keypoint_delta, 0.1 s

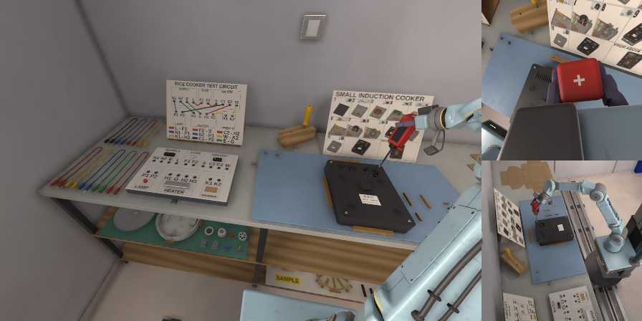R 548 332 556, -29 60 74, 93 0 36, 41. Base. Camera 598, 0 67 74, 100 0 0

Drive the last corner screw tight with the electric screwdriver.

R500499499509501504492501497 B500500500
